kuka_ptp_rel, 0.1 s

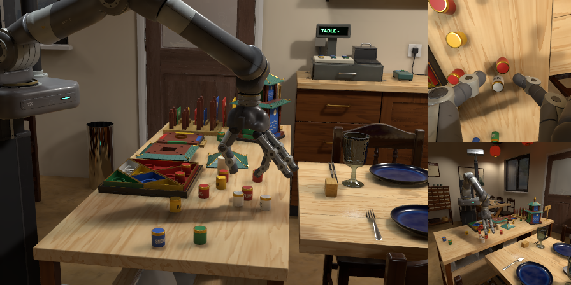R joints -13 60 12 63 -31 69 -6, 726 226 89, -1 0 -100, 98 21 -1, 45, tips 0 -35 176, 30 124 157, 0 33 178, -30 124 157. Torso joints 816. Base. Camera 1417 -949 515, -54 80 -25, 83 56 2

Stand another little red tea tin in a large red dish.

PTP_REL {A1 -0.11, A2 0.74, A3 -0.12, A4 -0.64, A5 0.00, A6 -0.29, A7 0.09}
GRIP(45.1)
